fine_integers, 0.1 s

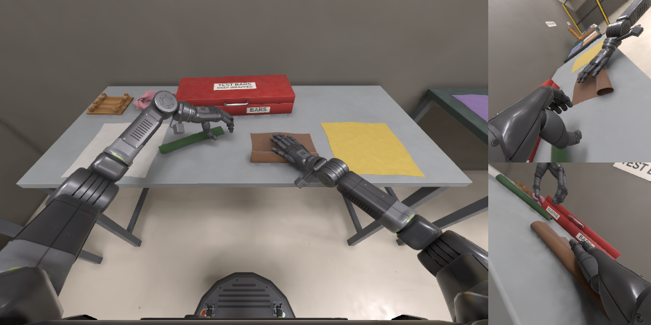R 563 -158 828, 41 26 -88, 75 46 48, 29, tips 55 104 75, 27 143 96, 4 153 102, -18 145 98, -40 123 85. L 608 81 936, 12 -33 -94, -32 88 -35, 50, tips 15 -14 124, 21 -79 125, 4 -80 125, -13 -80 122, -27 -82 109. Base. Head 0 49. Camera 84 0 1395, 64 0 -77, 0 -100 0
56321,-15802,82765,13855,24728,6414,2911,5466,10401,7499,2654,14334,9630,410,15290,10232,-1759,14510,9759,-4016,12295,8529,60788,8116,93633,-5235,29834,-5345,5013,1486,-1434,12412,2110,-7922,12509,389,-7972,12515,-1257,-7986,12163,-2748,-8218,10900,0,0,0,2,8490

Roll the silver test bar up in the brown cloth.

56312,-15786,82137,13839,24731,6238,3024,5570,10273,7672,2652,14391,9689,403,15303,10217,-1756,14507,9763,-4021,12283,8543,60793,8107,93635,-5236,29838,-5342,4989,1492,-1467,12413,2105,-7877,12507,392,-7924,12511,-1252,-7952,12167,-2741,-8178,10922,-9,-6,2,4,8486
